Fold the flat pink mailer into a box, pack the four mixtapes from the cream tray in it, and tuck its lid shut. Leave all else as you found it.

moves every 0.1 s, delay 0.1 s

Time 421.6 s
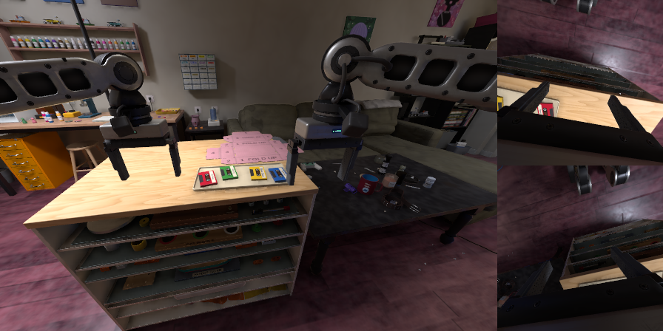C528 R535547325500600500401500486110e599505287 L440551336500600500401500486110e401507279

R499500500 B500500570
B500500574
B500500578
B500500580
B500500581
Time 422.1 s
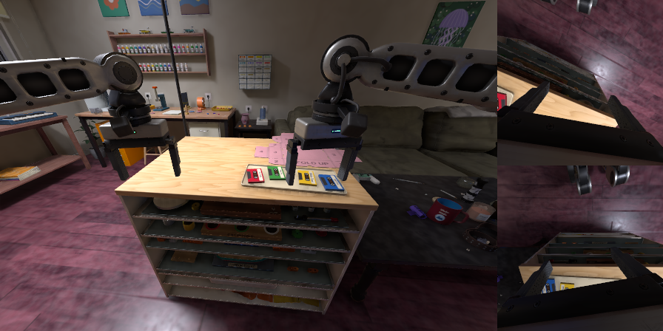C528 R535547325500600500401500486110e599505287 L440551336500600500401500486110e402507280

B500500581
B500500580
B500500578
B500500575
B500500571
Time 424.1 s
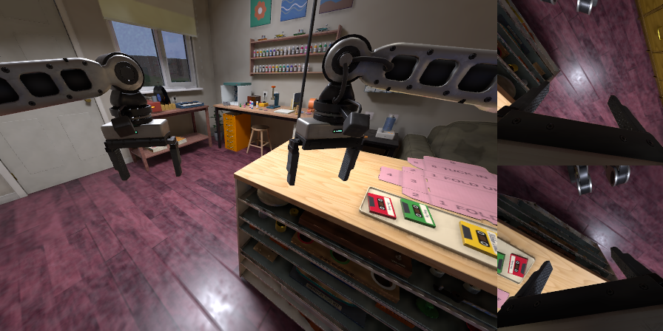C528 R536547325500600500401500486110e597505288 L441551336500600500401500486110e400507273

B562497449
L500500501 B565497445
B566496444
L501500500 B564496445
B562497448
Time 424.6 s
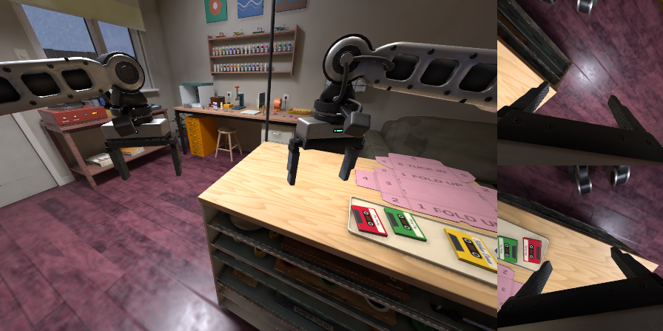C528 R536547325500600500401500486110e597505288 L441551336500600500401500486110e400507272

B557498452
B550498458
B542498464
B533499472
L499500499 B522500481
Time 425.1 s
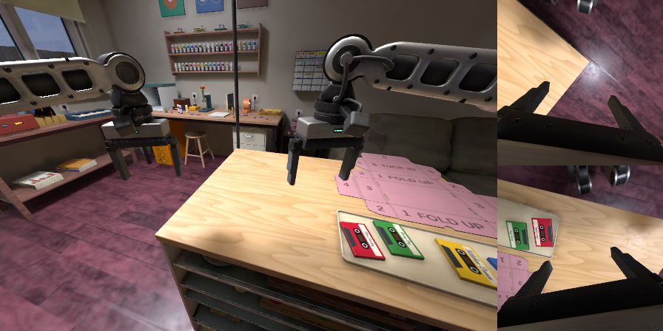C528 R536547325500600500401500486110e597505288 L441551336500600500401500486110e400507274

R499500499 B511500491
L499499498
hold
hold
hold
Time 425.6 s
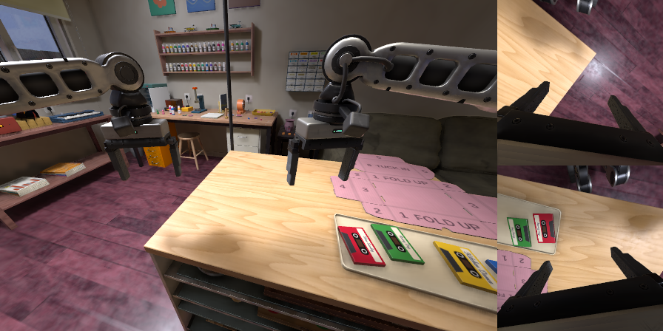C528 R536547325500600500401500486110e597505290 L441551336500600500401500486110e400507277

hold
Re500505503
Re501513506
Re500518508
Re499519509
Re498519509
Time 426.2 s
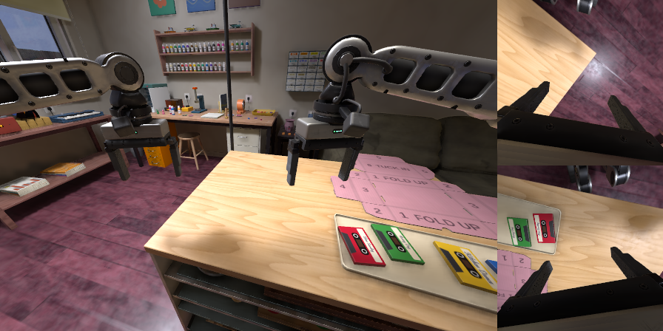C528 R536547325500600500401500486110e597509292 L440551336500600500401500486110e400507277

Re497519509
Re496520509
hold
Re498506503
hold
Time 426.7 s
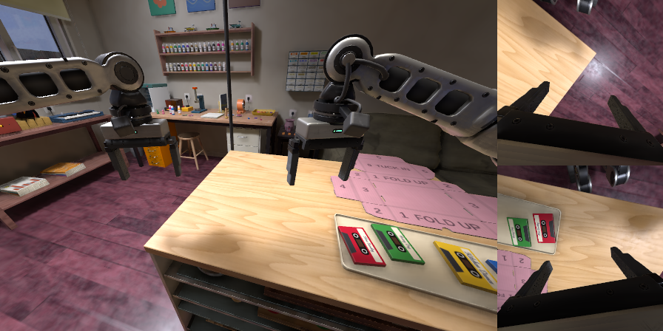C528 R536547325500600500401500486110e596519296 L441551336500600500401500486110e400507277

hold
hold
R521505506499510503460e518498485
R541511513498521507500e535499470
R550513516498527510500e537506466
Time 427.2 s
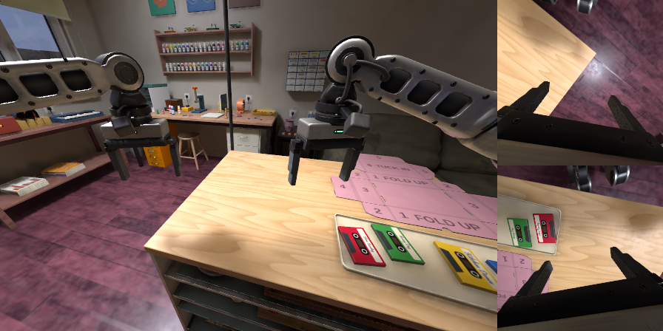C528 R539548326499600500400499491095e599519294 L441551336500600500401500486110e401507277

R549512516498529510500e532512468
R548512515498531510500
R549513515498533510500
R549513515497535511500
R548512516497537512500
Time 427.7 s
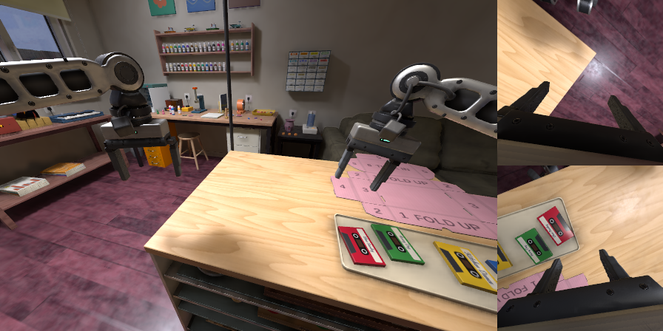C528 R566555334479598502413481546070e615525277 L441551336500600500401500486110e400507277

R547512515498538512500
R547512515498538512500
R546512515497539513500
R545512514497539513500
R545512514497539512500
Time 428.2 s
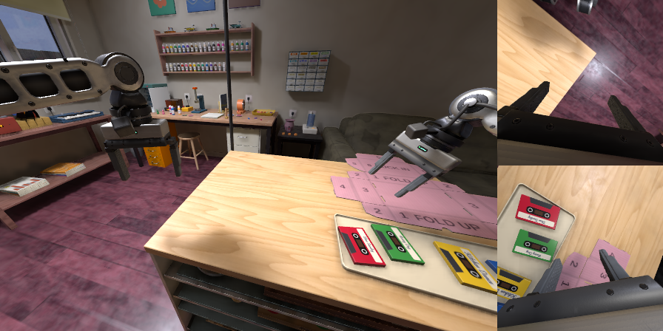C528 R592562342463591518472470591070e622531264 L441551336500600500401500486110e400507277

R546511515498539512500
R548512515498539513500
R549513515497539513500
R550513516497538512500
R550513517498536511500
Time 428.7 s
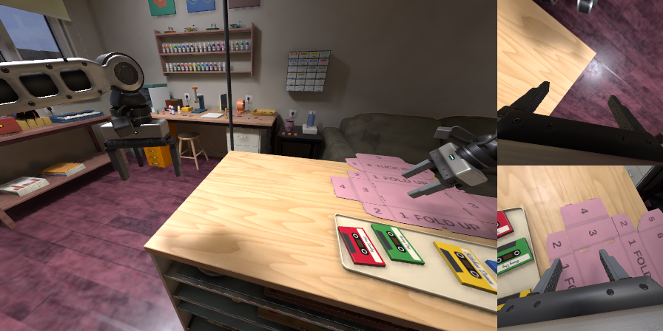C528 R618568350464583542548478585070e624533257 L441551336500600500401500486110e400507277

R550513516498533510500
R549513516498531510500
R546512516498527509500
R543511515498523507500
R530507511499516504500
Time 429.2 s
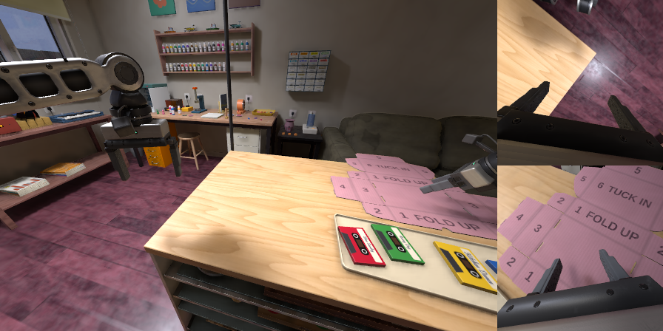C528 R645575358478580556591496542070e622534264 L441551336500600500401500486110e400507277

R513503505
R502500502500501500500
R499500501
hold
hold
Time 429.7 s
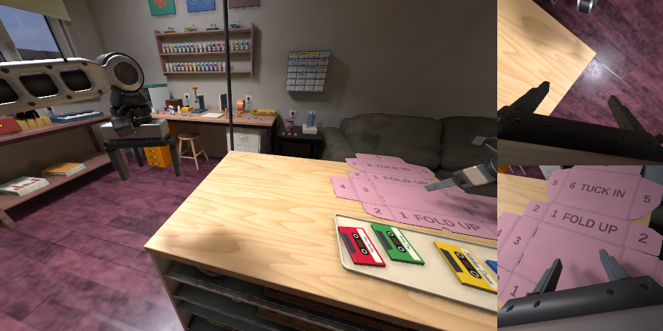C528 R653577361483579558596500528070e619535272 L441551336500600500401500486110e400507277

L499501500500501501500
L499503501501504502500
L498505503502506503500
L497506504503508504500
L496508505503511505500
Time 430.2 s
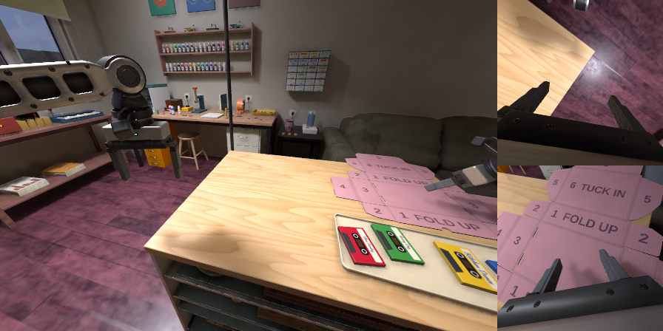C528 R653577361483579558596500528070e619535272 L440552337497600502400498491110e400507277

L495509506504513506500e498507502
L495510507504515507500e498509502
L494510507505518509500e498508502
L495511509505521510500e498507501
L495511510505523511500e498509502
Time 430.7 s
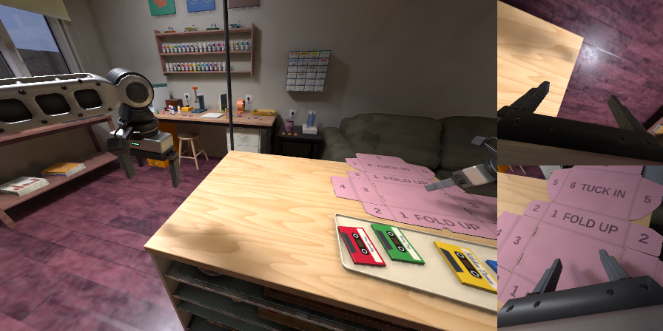C528 R653577361483579558596500528070e619535271 L437557340486598511403485517110e399511278

L496511511506524513500e499509503
L497509512506527515500e498509502
L499508513506529516500e498510502
L501507514506531518500e498512502
L504505515506533520500e498513502
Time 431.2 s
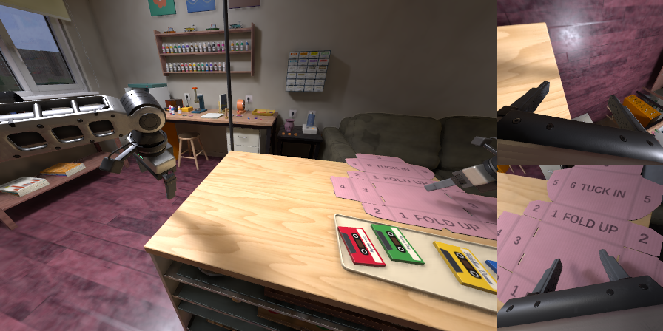C528 R653578361483579558596500528070e619535272 L436562346472591532428459556110e398516279

L508502515506534521500e498514502
L511499514507535523500e499513502
L515496512508536525500e497512500
L519492511509536527500e497513500
L523488511511535529500e498515501
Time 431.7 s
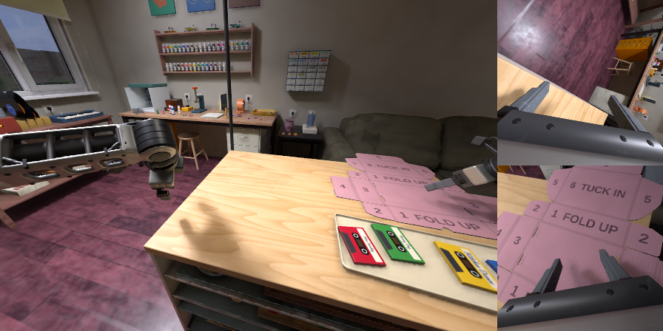C528 R653577361483579558596500528070e619535271 L441563354469571563498433575110e397523280

L525481511515533528500e498515500
L526472512519529525500e494513497
L525462513523525520500e493508495
Re500497500 L523453514527522515500e493504493
L521445513529520512500e490502492
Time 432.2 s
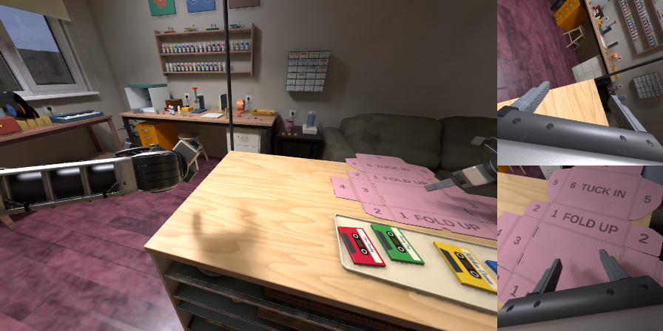C528 R653577361483579558596500528070e619535272 L454550360488534593565432534110e395529279

L520442508530520511500e490499491
L520444501530520512500
L522449493528521514500
L526457485526522517500
L533469476523523521500
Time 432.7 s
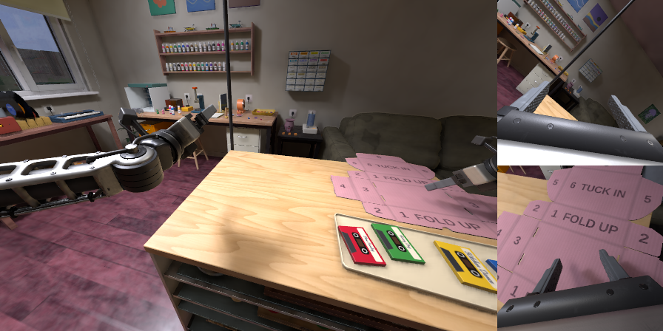C528 R653577361483579558596500528070e619534271 L466520362524482596581449470110e390529274

L541484468519525523500e493498492
L547498461514527523500e494500494
L549511455509527522500e498503498
L545521452506527522500e500506500
L539528451503525523500
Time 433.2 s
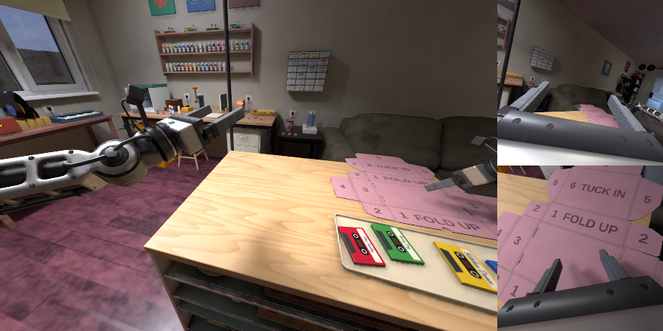C528 R653577361483579558596500528070e619534271 L488514344573476564566497425110e387529271

L531533452502523524500
L523535455502521525500e500508501
L514539459502518525500e500507501
L506540465502514526500e500505501
L498540470502512526500e499504500
